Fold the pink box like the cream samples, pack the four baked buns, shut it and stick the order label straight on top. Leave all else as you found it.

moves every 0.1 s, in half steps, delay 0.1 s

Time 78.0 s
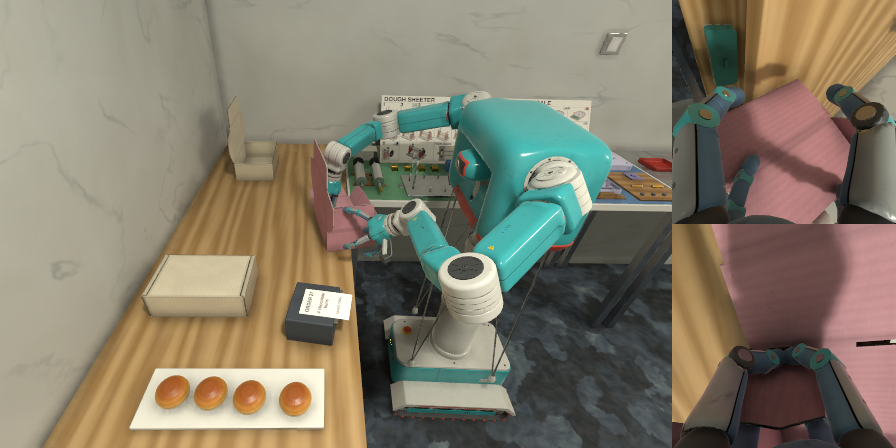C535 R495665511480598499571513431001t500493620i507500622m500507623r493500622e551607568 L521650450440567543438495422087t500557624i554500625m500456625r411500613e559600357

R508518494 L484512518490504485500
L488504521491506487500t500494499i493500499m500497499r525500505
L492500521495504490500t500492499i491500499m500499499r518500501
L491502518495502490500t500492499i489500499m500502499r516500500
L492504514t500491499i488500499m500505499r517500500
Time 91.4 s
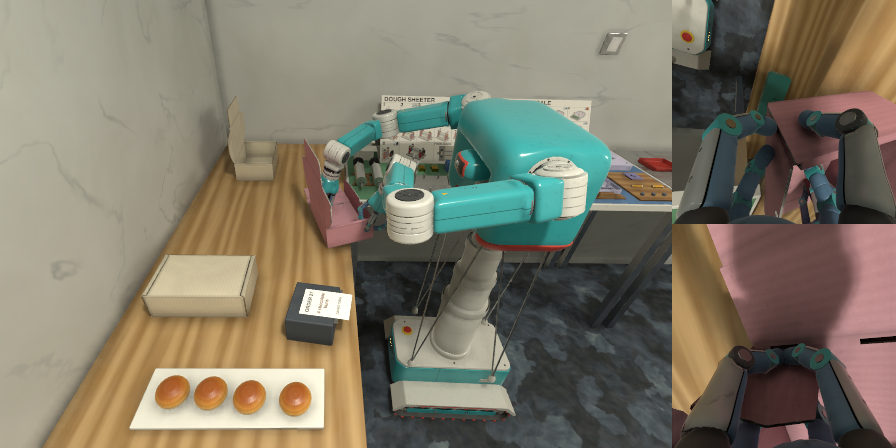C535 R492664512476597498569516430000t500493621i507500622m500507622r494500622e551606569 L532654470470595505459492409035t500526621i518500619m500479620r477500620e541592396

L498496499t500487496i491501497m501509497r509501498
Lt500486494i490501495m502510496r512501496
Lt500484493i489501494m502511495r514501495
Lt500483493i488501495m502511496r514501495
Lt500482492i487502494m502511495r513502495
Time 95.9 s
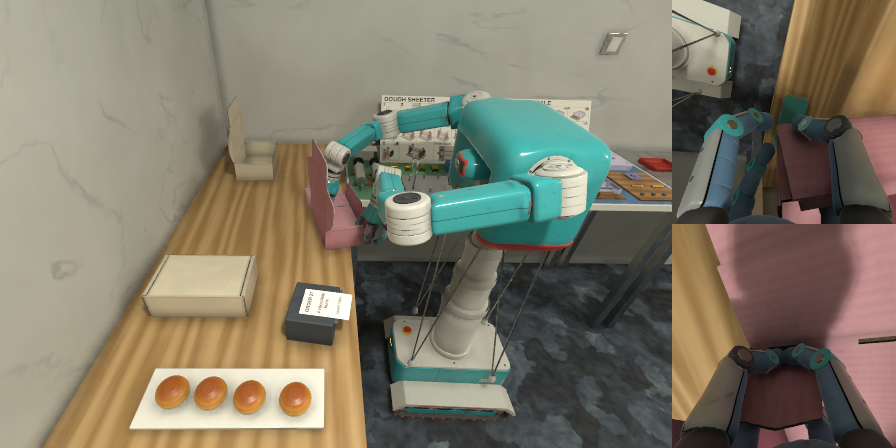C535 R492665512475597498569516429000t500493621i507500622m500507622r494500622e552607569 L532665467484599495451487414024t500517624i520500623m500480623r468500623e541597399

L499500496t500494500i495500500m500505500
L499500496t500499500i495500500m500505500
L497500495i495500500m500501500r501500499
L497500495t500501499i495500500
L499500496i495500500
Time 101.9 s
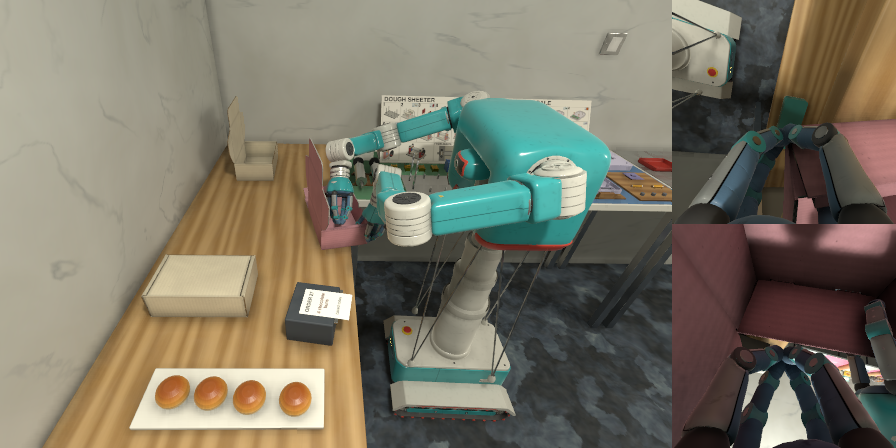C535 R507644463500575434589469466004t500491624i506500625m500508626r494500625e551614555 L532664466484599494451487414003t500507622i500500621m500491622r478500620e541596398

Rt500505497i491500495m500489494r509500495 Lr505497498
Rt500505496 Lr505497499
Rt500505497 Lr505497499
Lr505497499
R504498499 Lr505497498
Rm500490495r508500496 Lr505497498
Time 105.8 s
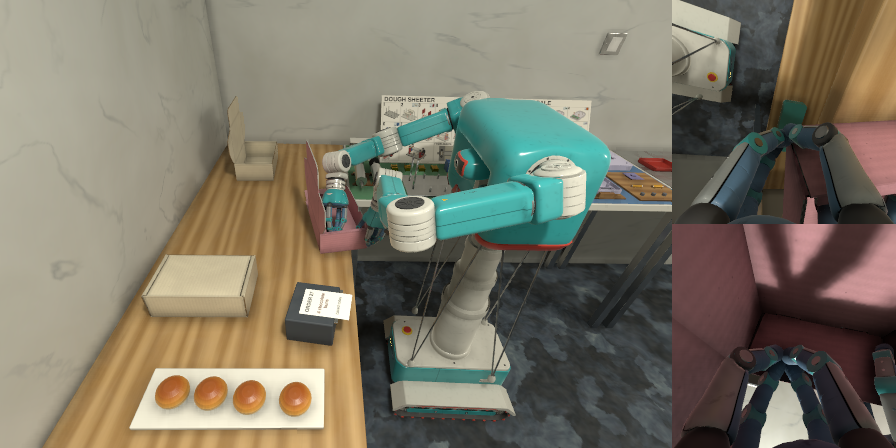C535 R503653457496577436589474463005t500490624i507500624m500509625r493500624e551616546 L532664457484599495450487414004t500508622i499500621m500491622r480500620e543595387

R500498437500504500500t500502499i500500499m500498498r501500499 L499500431500504500500r505497498
R498498437499506502500t500503497i496500496m500493495r506500496 L497498430500504500500i494500496m500509496r505497498
R497498439499506502500 L497498430500506500500r505497498
R497498439500506500500i495500497m500493496 L497500430500506500500r505497498
R498494449502506501500t500502499i498500499m500496498r503500498 L495500432500508500500t500495497m500509495r503500500
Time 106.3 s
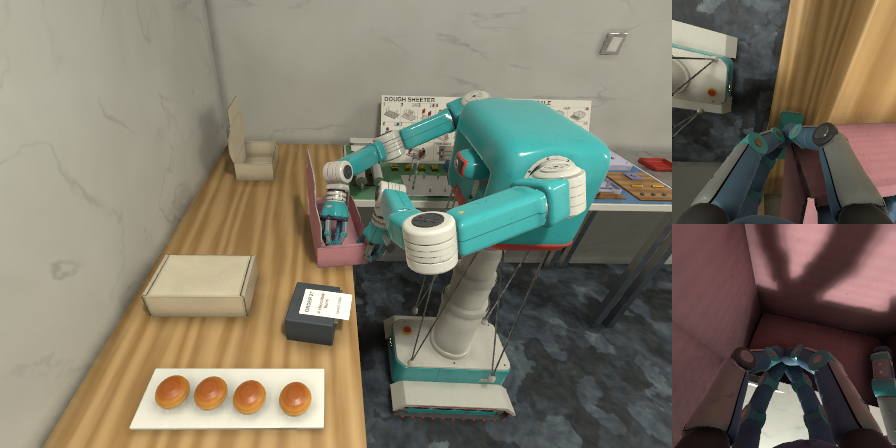C535 R502654441493577437588474460004t500491623i506500622m500508623r494500623e552613529 L531664439484599496446488417003t500508622i498500621m500491622r480500620e549592370

R500484463506506500500t500495500i505500501m500504500r495500500 L492498435500512500500t500494497i493500495m500510494r504500499
R503470488511506499500t500492500i511500501m500509500r489500500 L488498442500514500500m500511494r505500499
R508456517515506498500t500483500i521500501m500519500r479500500 L487500446498516501500t500493497i492500495m500512494r507500498e524476461
R511454534520508497500t500477500i526500501m500525500r474500501 L486500454498514501500e522482467
R510460536521510498500t500477500i526500500m500525500r474500501 L489498466500512500500i491500495e517488478
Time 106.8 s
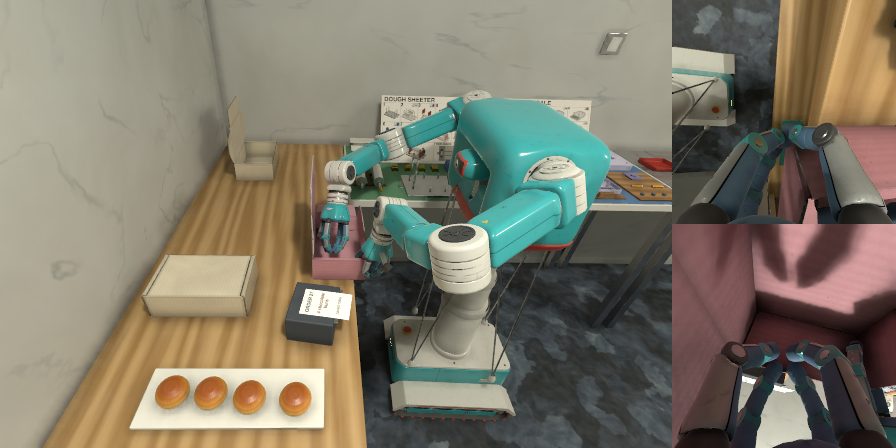C535 R503647437491583444585477453027t500479623i519500623m500520623r482500623e550605527 L528664423483599497436487424003t500507622i498500620m500491622r480500621e556587357

R509468532519512499500i517500500 L494498477500508500500t500492496m500512493e513496483
R509474532519514499500m500509500 L497500489i491500495e507502492
R509472534519514499500t500498500
R511474534519514499500r499500500
R511478541519512499500t500492500i509500500m500508500r491500500
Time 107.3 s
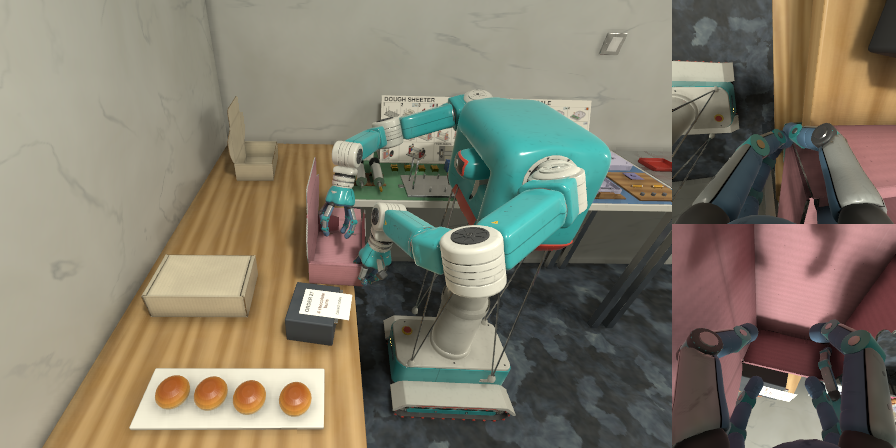C535 R505640447486591461578486439066t500460623i540500623m500540624r460500624e547599531 L526664419483599498433487427003t500508623i497500621m500491622r480500621e558587355

R516484551520510497500t500491500i510500500m500509500r491500500e490478526
R520492566520508495500
R526500581520506495500
R532506591519504493500
R532508597519502493500
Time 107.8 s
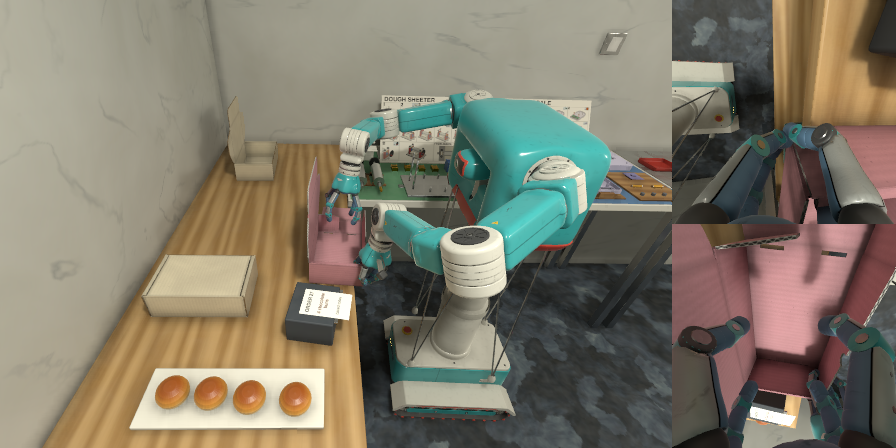C535 R510638464486597480573496432083t500451623i549500623m500548624r452500624e545596544 L526664419483599498433487427003t500508623i497500621m500491622r480500621e558587355

R532510599521502494500
R533510599521502494500
R533510599519502493500
R533510599519502493500
R526506576516502494500
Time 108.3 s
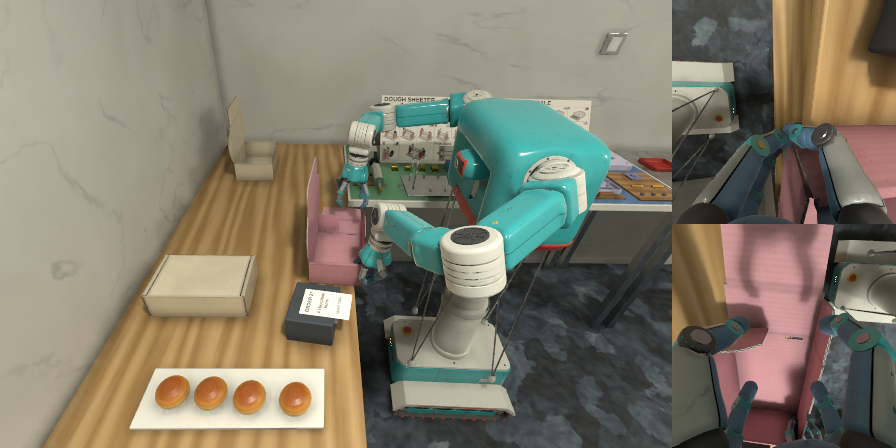C535 R518641492491600497571504430084t500451623i549500623m500549624r452500624e548597563 L526664419483599498433487427003t500508623i497500621m500491622r480500621e558587355

R515502536
R504498507
hold
hold
hold
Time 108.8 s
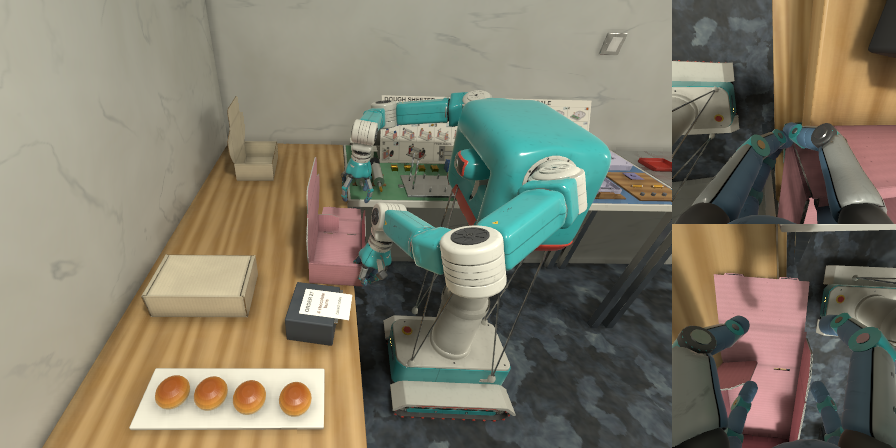C535 R521642499493600502571507430084t500451623i549500623m500549624r452500624e548597566 L526664419483599498433487427003t500508623i497500621m500491622r480500621e558587355

hold
R499498498
hold
R501496498
hold
hold
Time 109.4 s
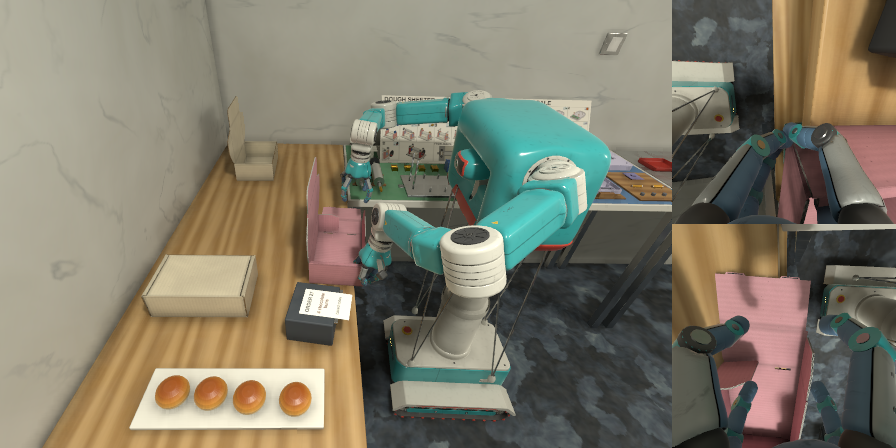C535 R521642499493600502571507430084t500451623i549500623m500549624r452500624e548597566 L526664419483599498433487427004t500508623i497500621m500491622r480500621e558587355

R504500501t500496500i504500500m500504500r495500500 L499498502500502500500
R503502503501502498500t500487500i512500500m500513500r487500500 L498498501502504501500t500497497i500500498m500506496r504500499
R505502506t500479500i520500500m500521500r479500500 L496498501502506501500t500508500i515500502m500494499r500500501
R505502506498502499500t500483500i519500499m500520499r480500499 L495496503502506501500t500514500i524500502m500486500r497500502
R505502506498502499500t500491500i513500499 L495496503500508500500t500516501i525500503m500486501r496500502
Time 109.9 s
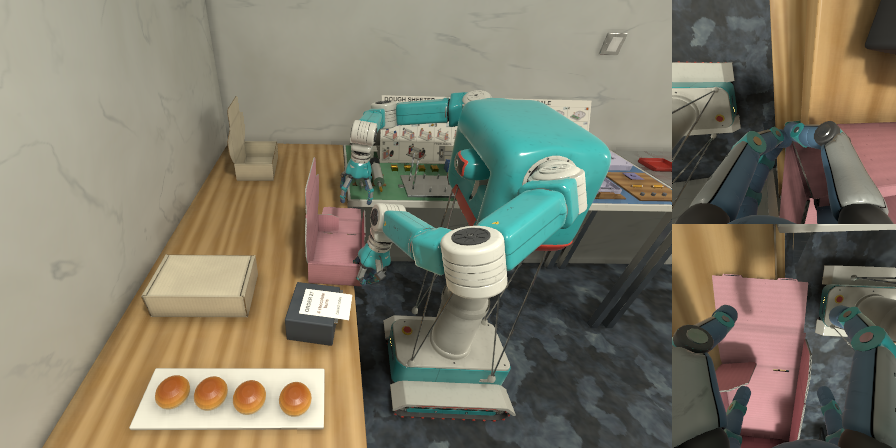C535 R521643500494600502570506429122t500432623i567500624m500568624r432500624e549597567 L525664419483599500430488430014t500514622i506500621m500487622r479500622e558587355

Rt500495500 L498496501500508500500t500510501
R505500504501502498500r499500500 L498496501502506501500m500495501
R505502506499504498500 L496490501502506501500i505500500m500497500
R505502506 L494468500
R505502504 L491444502m500499500
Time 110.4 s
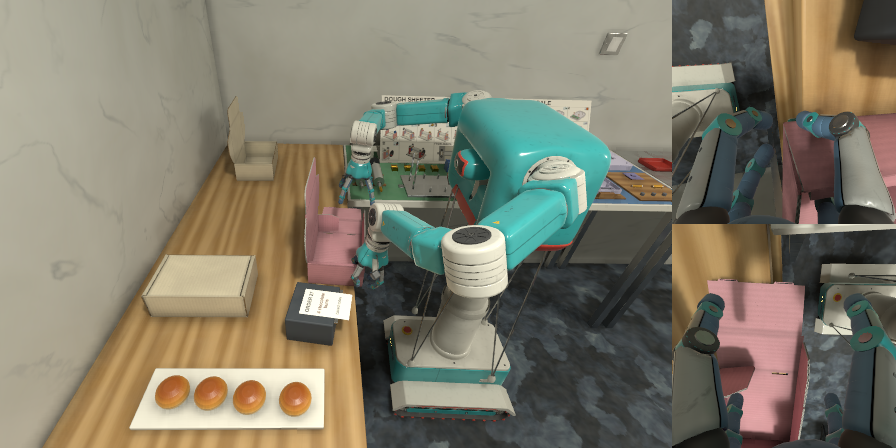C535 R522644501496600501569504427126t500427623i573500623m500572623r427500623e549598568 L524661419483599502426488434035t500524623i524500623m500476623r476500623e559585355

R505502504500502500500 L491434502
R505502504 L490434505
R503500505498502499500 L483442516
R503500505498502499500 L475456528499500496500
R505502504 L463474548498500491500
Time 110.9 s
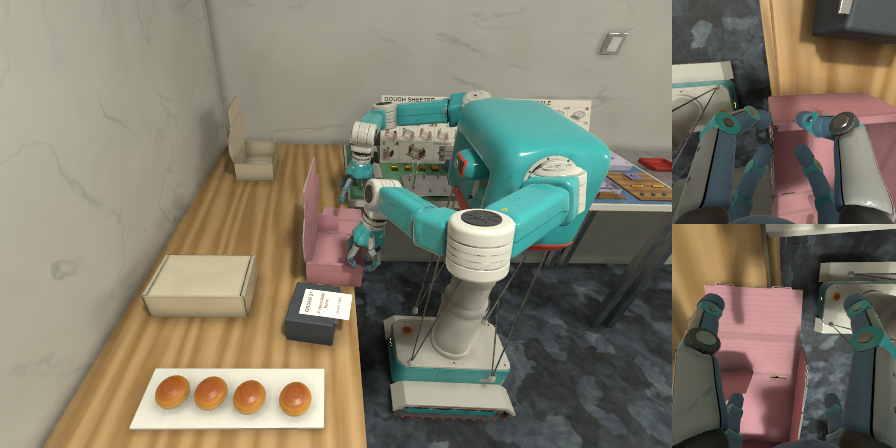C535 R523645502496600501567503426126t500427623i573500623m500572623r427500623e550599570 L519646423484599502426489434036t500524623i525500623m500475623r476500623e557578357

R505504504501502498500 L452490565498500491500
R503512505 L448506572499500489500e448514585
R503520503500502500500 L450518571499500489500e454518587
R504530501e505512504 L458540559499500489500e465530577
R502538501 L468558547501500490500
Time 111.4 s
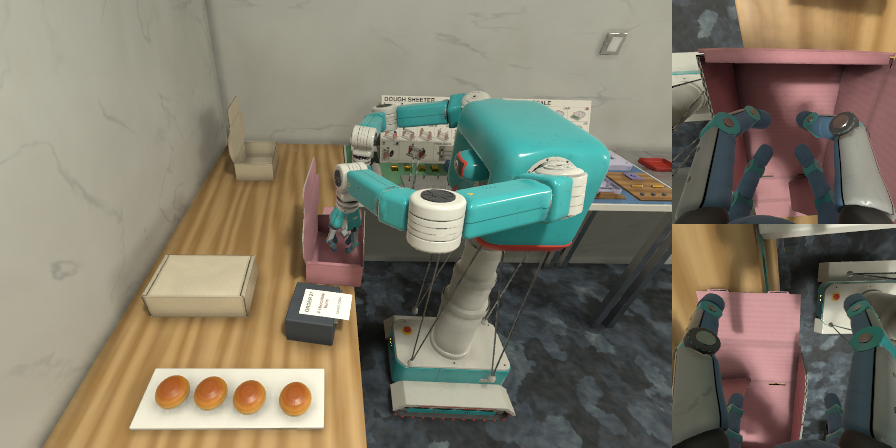C535 R523650503497600501566503425126t500427623i573500623m500572623r427500623e551602570 L506650440495600500425496434036t500524623i525500623m500475623r476500623e545582378

R502542501 L475570534500500492500
R504546499 L483572522500500494500
R502542501 L490556514
R502540501 L498538506500500500500
R502524499 L502528501500500500500
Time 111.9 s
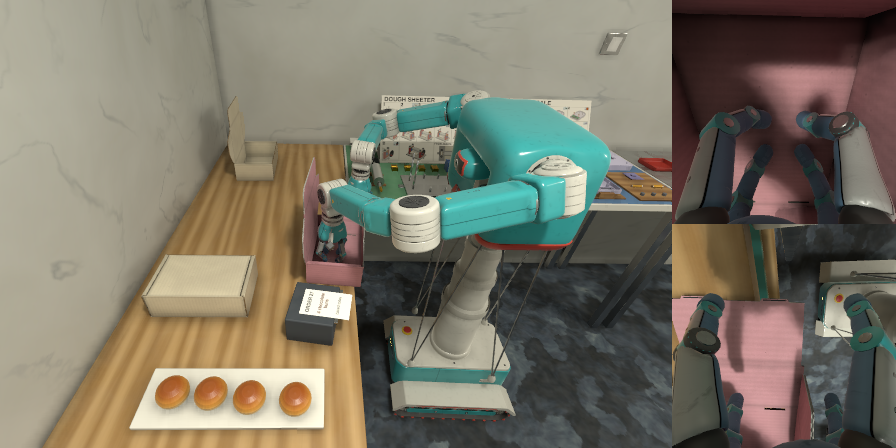C535 R523662503497600501566503425126t500427623i573500623m500572623r427500623e552607570 L502666446500600500425500434035t500524623i525500623m500475623r476500623e542593388

L502526501
L502528501
Li500500501
hold
Lt500497499i495500499m500505499r506500499
Lt500493497i490500496m500511496r511500496
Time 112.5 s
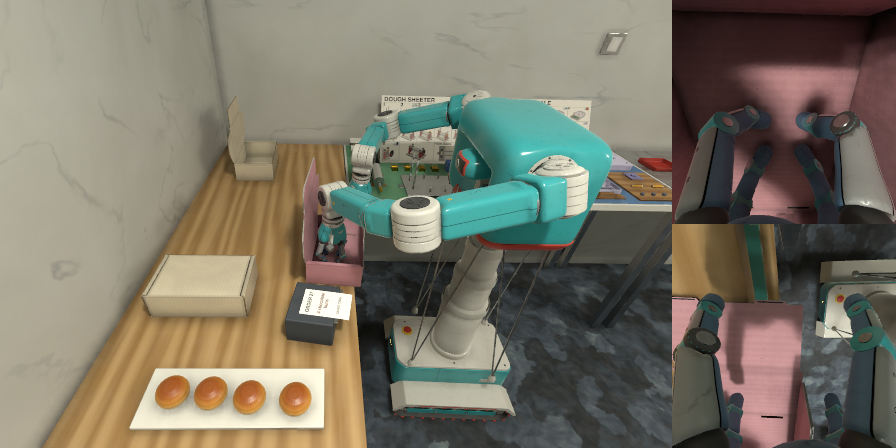C535 R524663503496600501566503425126t500427623i573500623m500572623r427500623e553608570 L502666446499600500425499434035t500524622i525500622m500475622r476500623e542593389

Lt500491496i487500495m500514495r514500494
R496498501 L505526497t500493498r511500496
R496498501 L510522501i495500499m500505499
Lt500499502i499500501m500500501r500500501
Lt500509505i511500505m500487505r487500505
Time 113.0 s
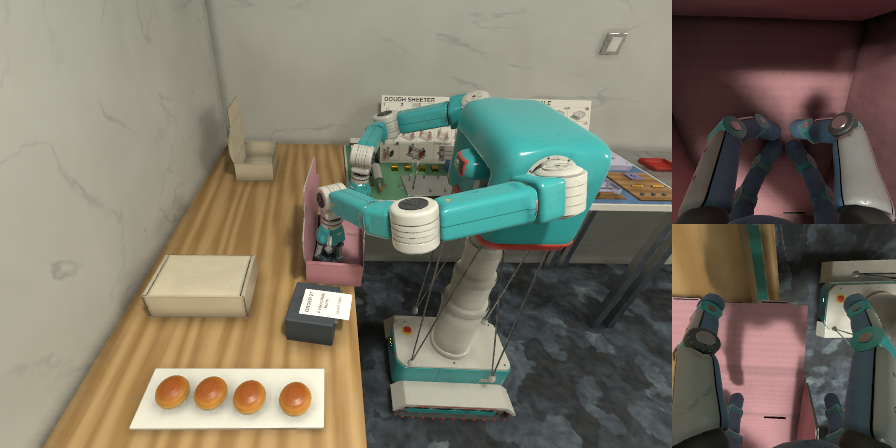C535 R523663503497600501566503425126t500427623i573500623m500572623r427500623e553608570 L500667445498600499425498434014t500516618i513500618m500488618r489500618e542594389

R500498500 Lt500512507i514500506m500485506
Lt500513507i516500506m500483506r487500505
R485498500498502499500 Lt500513506i516500505m500484505r488500504
R456500495 Lt500513506i515500505m500484505r489500504
R440500485500504500500 Lt500513505i514500504m500485504r490500503
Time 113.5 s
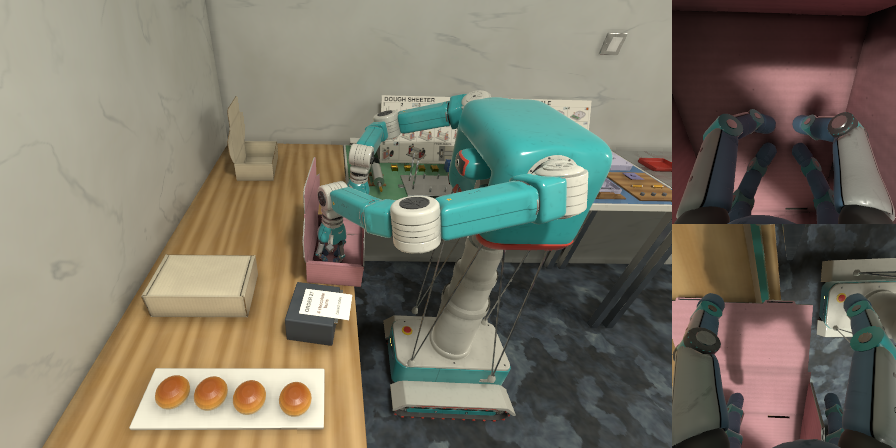C535 R519663503497600500566502425126t500427623i573500623m500573623r427500623e552608569 L501666446498600500425499434028t500520622i521500621m500479621r478500622e542593389

R444498471 Lt500514505i514500504m500486504r490500503
R457498456 Li514500504m500487504r491500503
R474500445 Lt500515504m500487504
R487500438 Lt500516504i513500504r492500503
R492498433 Lt500516504i513500504
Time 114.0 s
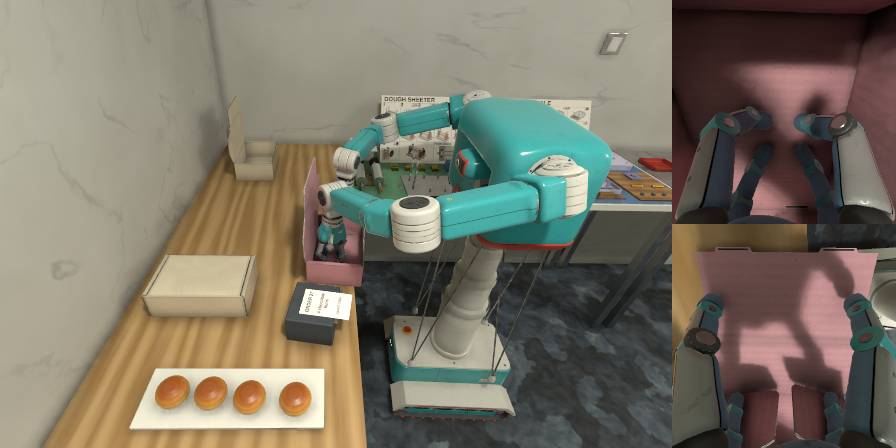C535 R510663491497600501565503424126t500427623i573500623m500570624r428500623e548606554 L501666446499600500425499434034t500523623i524500622m500476623r475500623e542593389

R495498432 Li513500504
R495498432m500504499r498500499 Lt500514504m500488504
R495500444r497500499 Lt500514504
R496500470m500505499
R498500508t500508500i492500500m500494499r506500499 Li513500504
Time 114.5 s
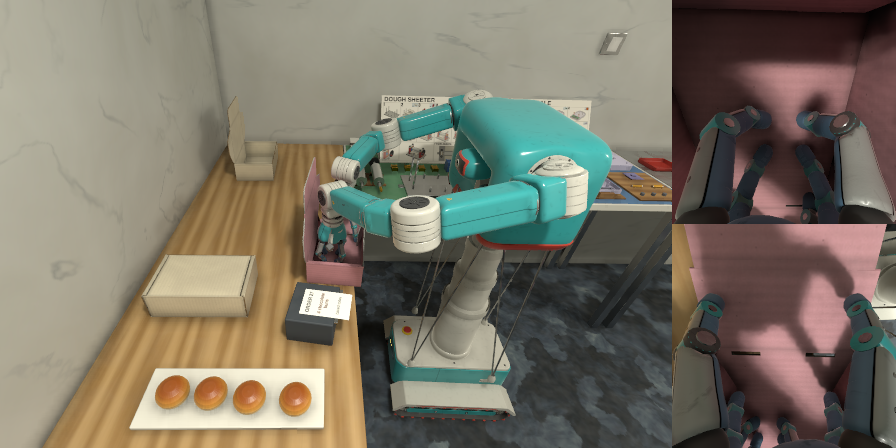C535 R509663477497600501565503424126t500427623i573500623m500573624r428500624e548606539 L501666446499600501425499434036t500525623i525500623m500475623r474500624e542593389

R503498547t500512500i487500501m500488500r511500500 Lt500513503
R505498574t500511499i488500500r511500499 Lr494500502
R505498583t500509499i491500499m500491499r509500499 Lt500512503r495500502
R508488573t500507499i492500499m500490499r510500499
R512466558t500505500i488500500m500490499r512500500 Lt500510502m500489503
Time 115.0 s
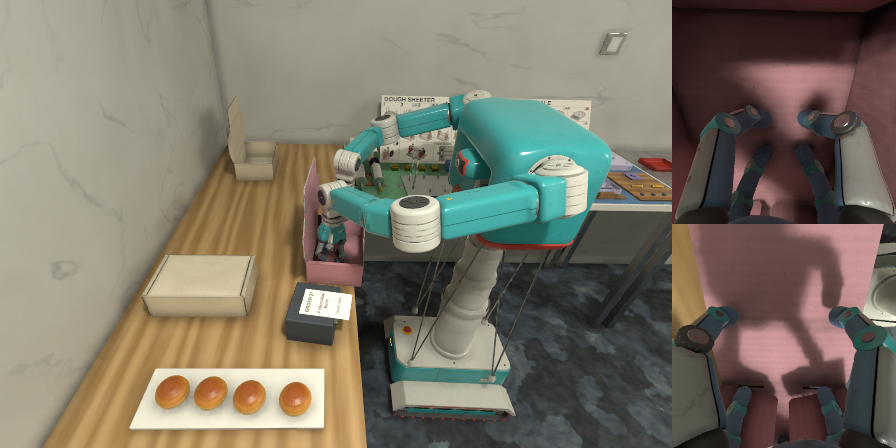C535 R511662494496600500564503424100t500443623i557500623m500557623r444500623e549607557 L501666446499600500425499434038t500526624i525500623m500475624r474500624e542593389

R514446544501500502500t500505500i487500500m500489500r513500500e503470555 Lt500509502i512500504r496500501
R519434535502502507500t500506500i487500500m500488500r513500500
R526444533503506511500t500508500i490500500m500489500r505500500 Lt500507502
R535470537505512520500t500508500i495500500m500495500r505500500 Lm500490503
R543498546506518531500t500509500i496500500m500496500r503500500 Lt500506502r497500501
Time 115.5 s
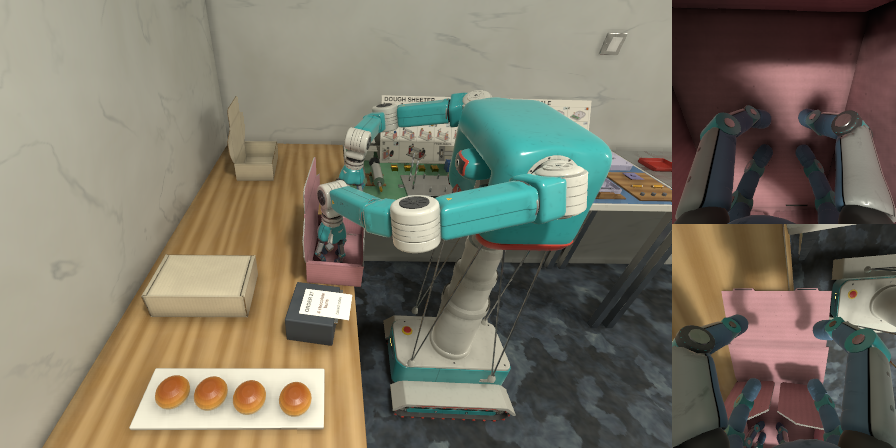C535 R518649505486599503560511421076t500452623i541500623m500542623r457500623e551600571 L501666446499600500425500434039t500527624i525500623m500475624r474500624e542593389

R549522554508524538500t500508500i498500500 Lt500505502
R552536557509526542500t500504500i489500498m500488498r512500498
R555540556508526544500t500502500i499500500m500499500r501500500 Lt500504502
R544530542506522535500t500507500i491500499m500491499r509500499 Lt500503501r498500500
R521514521503512518500t500501500i504500501m500504501r496500501 Lm500491502
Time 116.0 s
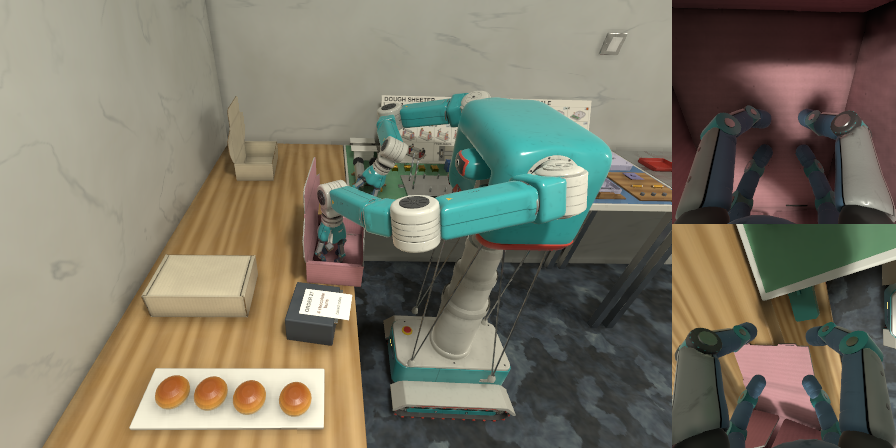C535 R531657519453587515533533412062t500461623i535500622m500536623r464500622e559607584 L501666446499600500425499434039t500527624i525500623m500475624r474500624e542593389

Lt500502500i511500503
hold
Rt500499500 Lt500501500r500500501
Lt500501501r501500501
Ri501500500 Lt500500501m500492503r501500500
R499500498
Lt500499501r502500500
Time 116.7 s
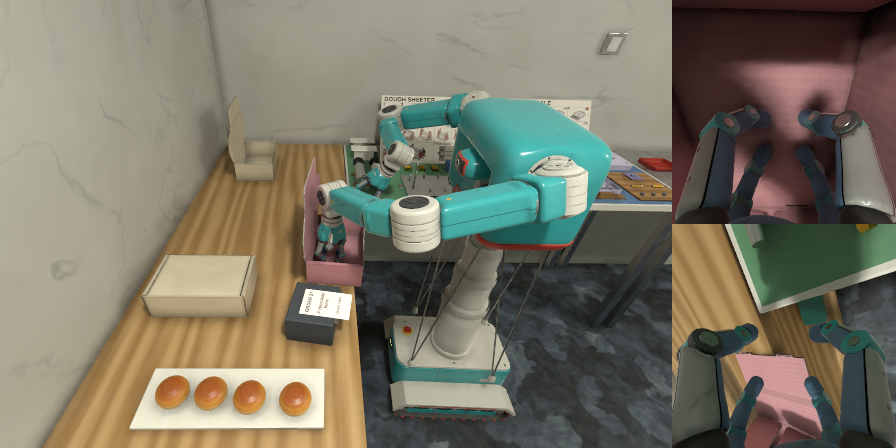C535 R531657520452586517531534411065t500461623i539500623m500539623r461500623e559607584 L501666446499600500425500434039t500527624i525500623m500474623r473500624e542593389

Lm500493503
Lt500499500m500493502
Lt500499500m500494502
R497498497t500497500i504500500m500504500r496500500 Lt500499500i508500504
R483496478497492489500t500490500i510500500m500510500r489500500 Lt500498500m500495502
R469492458495484476500r490500500
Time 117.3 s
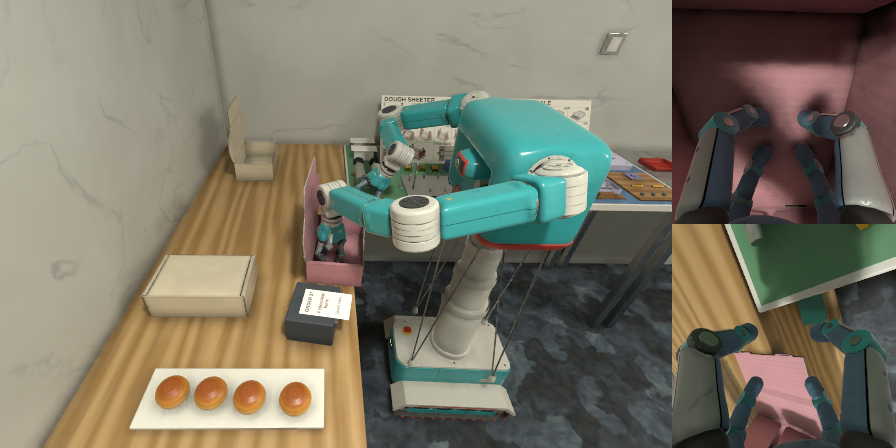C535 R530657518454588515534533412071t500457623i542500623m500542623r458500623e558607583 L501666446499600500425499434039t500526624i526500623m500474624r475500624e542593389

R459492446494482469500m500507500 Lm500496502
R457492446495480467500 Li507500503
R459492446495480467500 Lt500497499
R460492445494480469500 Li506500503m500497501
R461498447494482471500
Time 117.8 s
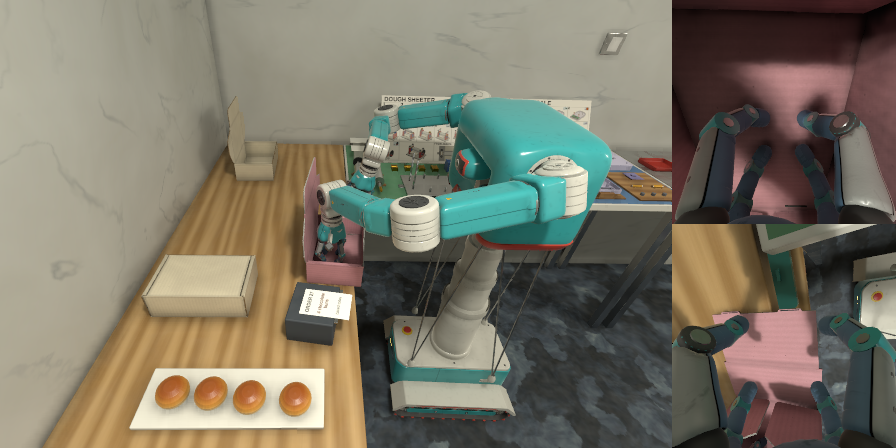C535 R520655504480598504557515419084t500451623i549500623m500549623r451500623e551603571 L501666446500600500425500434037t500524623i526500623m500474624r475500624e542593390

R465508454495484474500 Lt500500499m500498501
R477530466497490482500 Lt500501500i505500503
R489548474498496493500 Lr500500499
R494538465 Lm500499501
R493516446 Li504500503
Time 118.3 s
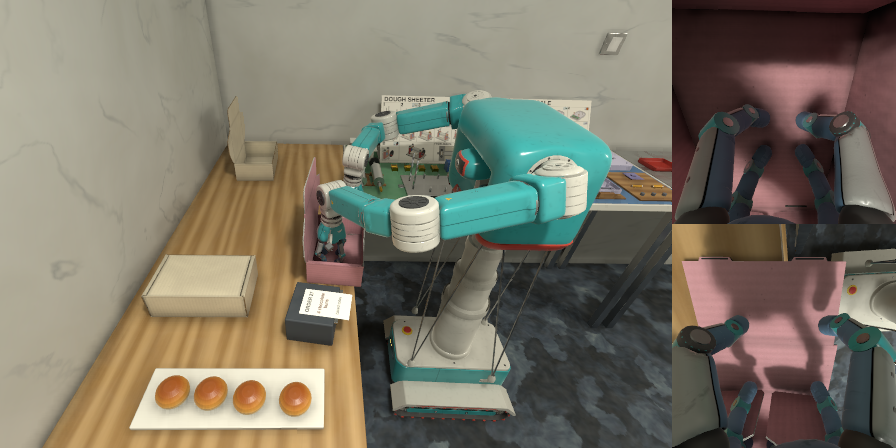C535 R515663493494600501564505424084t500451623i549500623m500549623r451500623e549607559 L501666446500600500425500434037t500524623i526500623m500474623r476500623e542593390

R492502433
R494498429 Lm500500501
R494498427 Li503500503r500500501
R494498436m500503499
R496498491 Lm500501501
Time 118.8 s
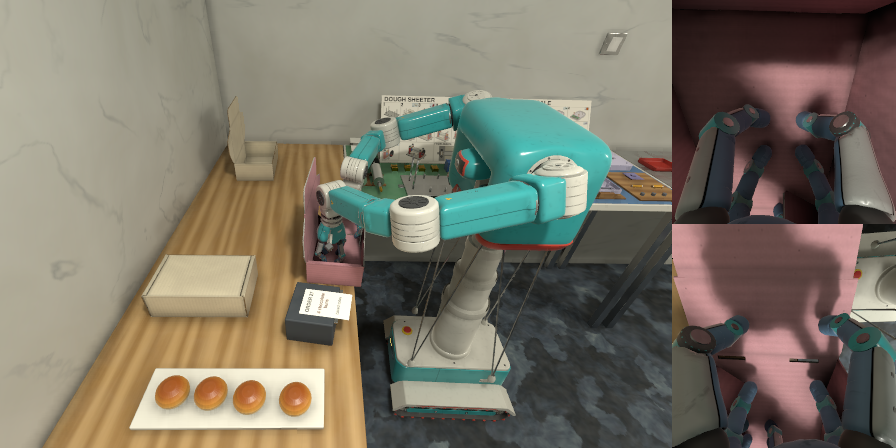C535 R514663476493600501564505423083t500451623i549500623m500547624r451500623e548606541 L501666446500600500425500434037t500524623i526500623m500474623r475500623e542593390

R497500553500498500500 Lt500501500i503500503
R493500588m500503499 Li503500503
R487498586m500502500 Lm500502501
R466498559m500501500 Li502500503
R445500530m500499500 Lm500502500
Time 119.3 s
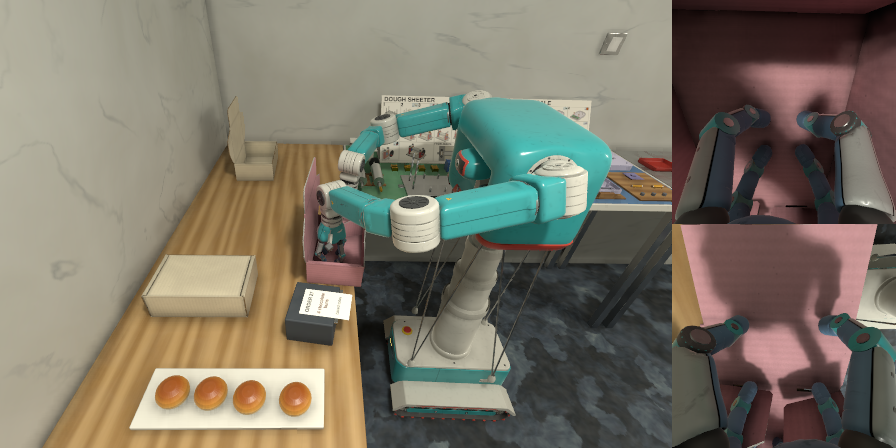C535 R510663493493600501565505424086t500451623i549500623m500551623r451500623e549606556 L501666446500600500425500434038t500525623i526500623m500474624r475500623e542593389

R453500488
R478498454 Lm500503500
R491498439 Li501500502
R492498433
R492500433m500500501 Lr501500499
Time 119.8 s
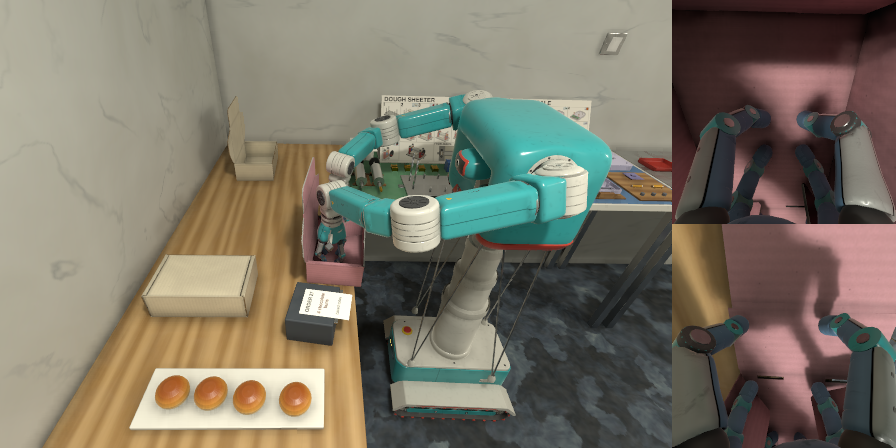C535 R504663483494600501565505424085t500451623i549500623m500549623r453500623e547605543 L501666446500600500425500434037t500525623i525500623m500474623r475500623e542593389

R495500440r497500500 Lm500503500
R504500495
R515498554t500503500i497500500m500496500r502500500e496502570
R522492590t500505500i495500500m500490500r504500500 Li501500503m500503500r500500501
R527484587i495500500 Lt500499501
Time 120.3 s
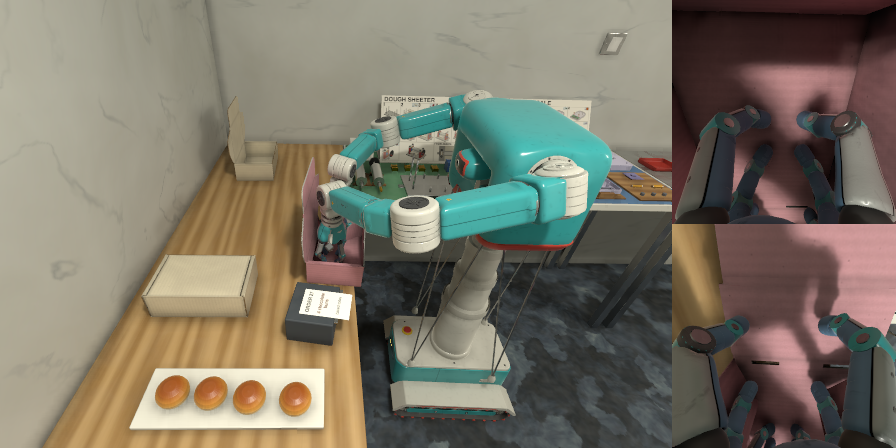C535 R506663487493600501565505424080t500453623i547500623m500546623r454500623e547605549 L501666446500600500425500434037t500525623i525500623m500475623r476500623e542593389

R529464573t500505500i495500500m500495500r505500500
R531446565500502500500t500505500i495500500m500497500r505500500 Lm500503500
R538452561502506509500t500505500i495500500r505500500 Lr499500500
R547474562505514520500t500506499i491500499m500490498r509500498 Li501500502
R553498561508522531500t500502500i498500500m500499500r502500500
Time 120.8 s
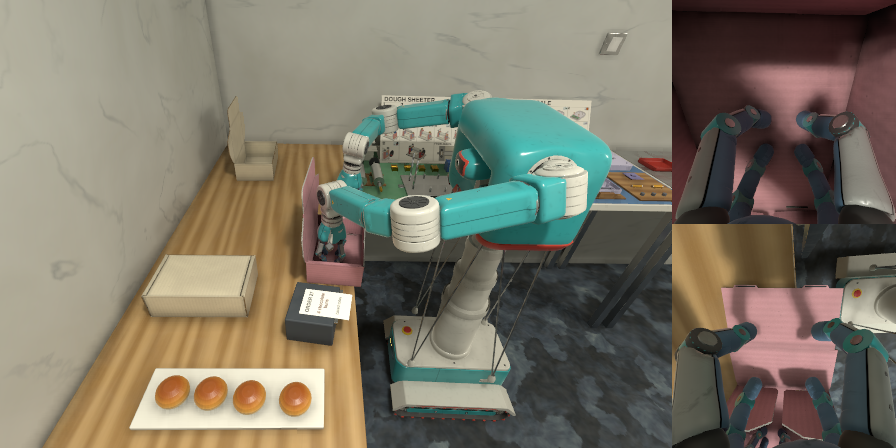C535 R516653505485599502560511421065t500461623i539500623m500539623r461500623e551601571 L501666446499600500425499434035t500525624i525500623m500476623r476500623e542593389

R559516561509526542500
R564524560509528546500
R561524555508528544500
R540514535506518529500 Lt500500499m500501500
R513504512503508511500
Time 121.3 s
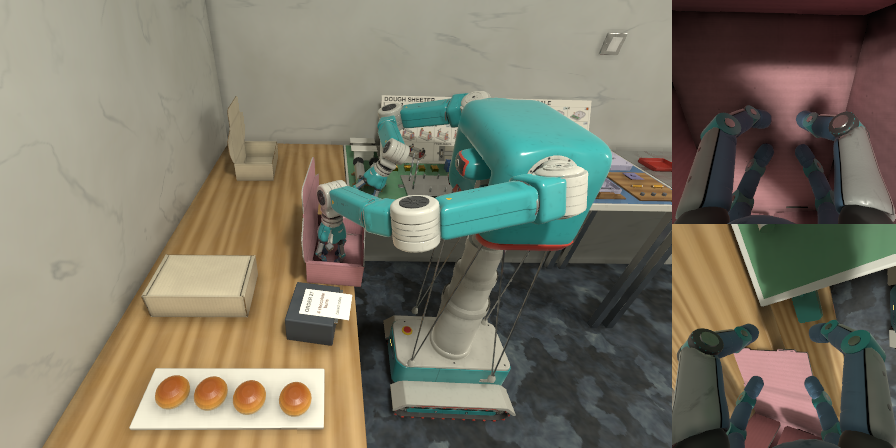C535 R531657520452586516532534412065t500461623i539500623m500539623r461500623e559607584 L501666446499600499425499434035t500525623i525500623m500476623r475500623e542593389

hold
hold
Lm500501500
Re494482500 Lm500500499r501500500
Re486462498 Lm500499500
Re483452495 Lm500499500
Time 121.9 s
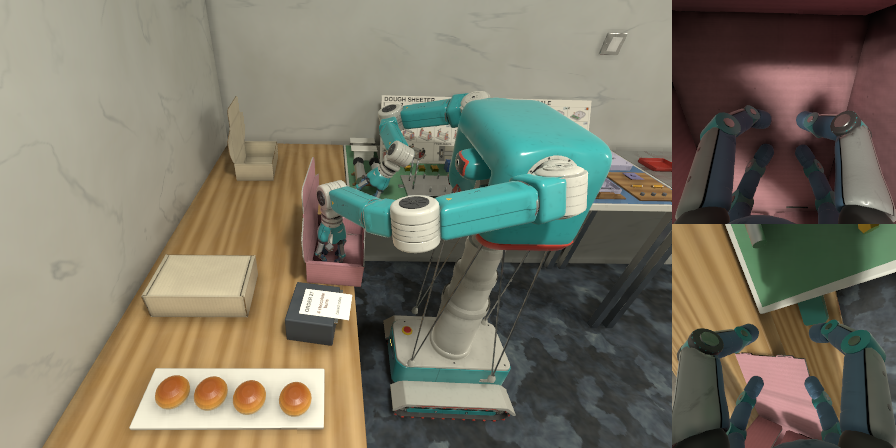C535 R531657520452586517531535411065t500461623i539500623m500539623r461500623e558603584 L502666446500600500425500434034t500524623i525500623m500477623r475500623e542593389

Re485458496 Lt500500501
Lr501500501
Lm500499501
hold
hold
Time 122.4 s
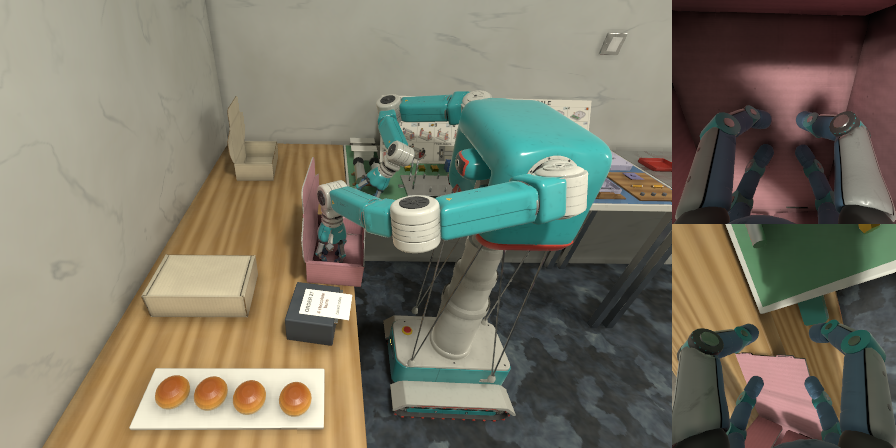C535 R531657520452586517531534411065t500461623i539500623m500539623r461500623e556598583 L502666446499600500425499434035t500524623i525500623m500476623r475500623e542593389

R498518501500500508500 Lr501500501
R499538502502500515500
R502548501501500517500
R498542499501500517500 Lm500498501
R487526500501500511500 Lr502500500
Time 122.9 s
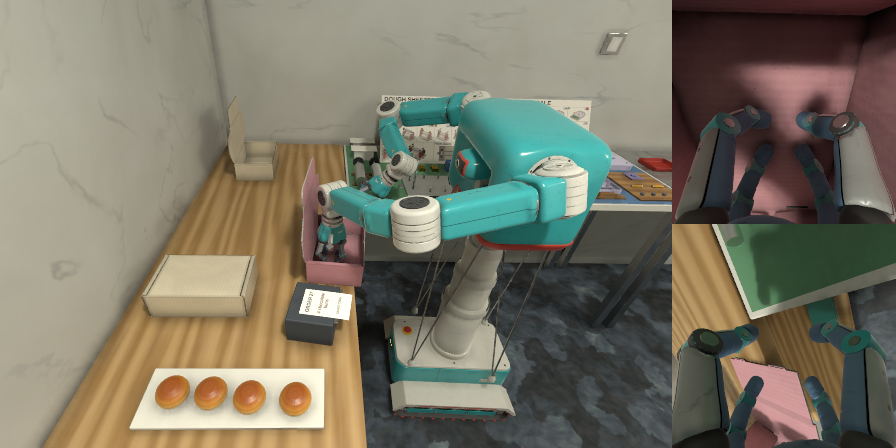C535 R531666520442579517526539412065t500461623i539500623m500539623r461500623e557605582 L502666446499600500425499434034t500524623i525500623m500476623r475500623e542593389

R477508502
R472500502
R472494502498498499500 Lt500501500
R479472500485488500500
R485446500470480502500e527450564
